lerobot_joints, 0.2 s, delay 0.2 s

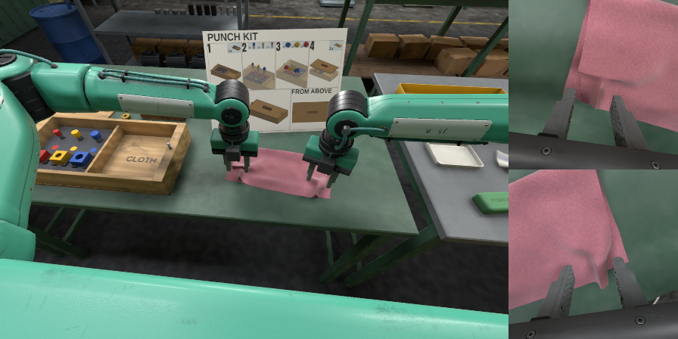R joints 95 39 -103 120 -90 79 99, 472 -133 845, -2 1 -100, -34 -94 0, 43. L joints 93 32 -100 114 88 -81 82, 493 89 844, 0 1 -100, 1 -100 -1, 39. Torso joints 538. Base. Head 6 53. Camera 129 7 1321, 60 6 -80, 10 -100 0
{"right_j1.pos": 95.0, "right_j2.pos": 39.5, "right_j3.pos": -102.8, "right_j4.pos": 119.8, "right_j5.pos": -90.2, "right_j6.pos": 79.4, "right_j7.pos": 99.5, "right_grip.pos": 39, "left_j1.pos": 92.6, "left_j2.pos": 32.4, "left_j3.pos": -100.0, "left_j4.pos": 114.3, "left_j5.pos": 88.2, "left_j6.pos": -81.5, "left_j7.pos": 82.3, "left_grip.pos": 35, "t1.pos": 538.2, "forward.pos": 0.0, "left.pos": 0.0, "turn_left.pos": 0.0, "pan.pos": 5.7, "tilt.pos": 52.6}

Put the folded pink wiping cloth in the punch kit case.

{"right_j1.pos": 94.7, "right_j2.pos": 28.6, "right_j3.pos": -100.1, "right_j4.pos": 101.3, "right_j5.pos": -82.6, "right_j6.pos": 82.0, "right_j7.pos": 84.0, "right_grip.pos": 41, "left_j1.pos": 92.9, "left_j2.pos": 31.6, "left_j3.pos": -99.7, "left_j4.pos": 114.5, "left_j5.pos": 88.5, "left_j6.pos": -81.8, "left_j7.pos": 82.5, "left_grip.pos": 40, "t1.pos": 538.7, "forward.pos": 0.0, "left.pos": 0.0, "turn_left.pos": 0.0, "pan.pos": 5.6, "tilt.pos": 52.6}
